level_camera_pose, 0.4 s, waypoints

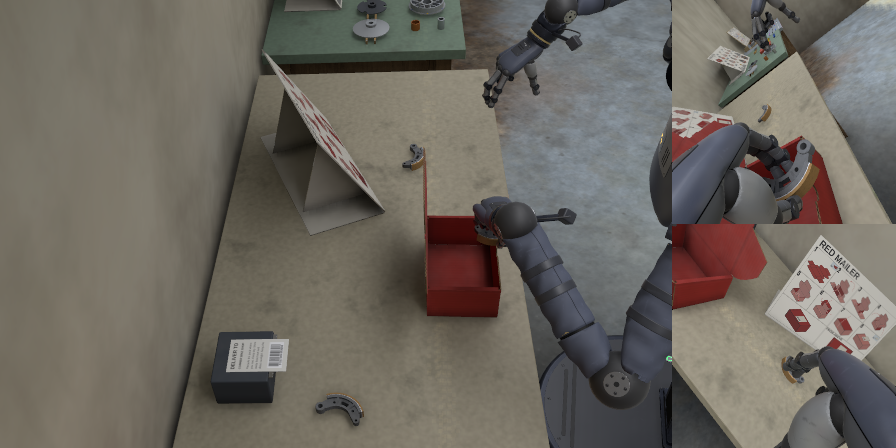R 350 1048 1509, 0 100 0, -96 0 -27, 96, tips 15 -12 123, 24 106 124, 6 106 125, -10 40 67, -21 39 59. L 258 1105 1103, -1 98 19, 8 19 -98, 23, tips 15 -28 124, 24 -67 125, 7 -65 125, -10 -43 56, -22 -42 51. Base. Camera 1251, -5 69 72, 100 7 0
R587762627500600500404500473096t500500500i500500500m500500500r500500500l500500500 L564776526499598519508519402023t500500500i500500500m500500500r500500500l500500500 B500500500

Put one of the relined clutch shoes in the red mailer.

R588762627m500499500r500499501 L549781536500598521502521402008t502475491i499512497m499513494r499500500
